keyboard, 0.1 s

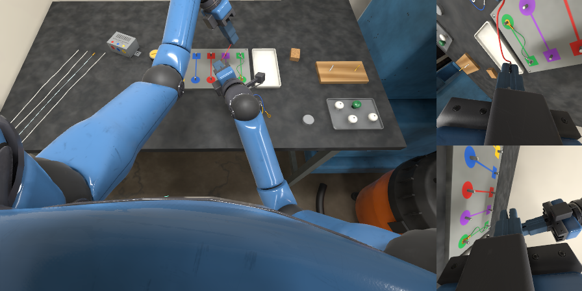R 1 531 514, -31 27 91, -38 -91 14, 3. L 48 507 612, 52 85 -11, -56 44 70, 3. Camera 642, 0 92 40, 100 0 0

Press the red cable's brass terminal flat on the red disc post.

R> f1 s1 i2 q1 l3 x3 L> r1 s1 e1 l1 x3
